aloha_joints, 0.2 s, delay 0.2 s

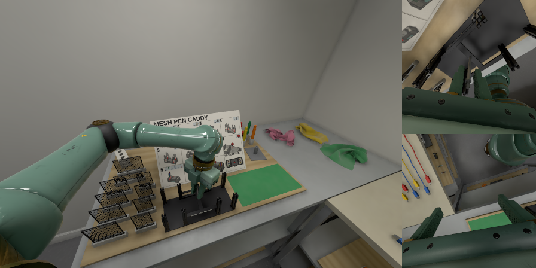R joints 125 64 -103 110 147 -121 52, 431 -327 278, -1 0 -100, -57 82 0, 110. L joints 88 37 -89 110 131 -118 -83, 399 156 114, -20 7 -98, -28 -96 -2, 20. Torso joints 333. Base. Camera 149 35 548, 76 33 -56, 39 -92 0
[1.533, 0.648, -1.552, 1.915, 2.291, -2.060, -1.456, 0.18, 2.179, 1.113, -1.800, 1.911, 2.566, -2.111, 0.903, 1.00, 0.333, 0.000, 0.000, 0.000]

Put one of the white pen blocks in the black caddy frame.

[1.699, 0.685, -1.559, 1.946, 2.483, -2.118, -1.396, 0.18, 2.179, 1.112, -1.801, 1.911, 2.567, -2.111, 0.904, 1.00, 0.333, 0.000, 0.000, 0.000]
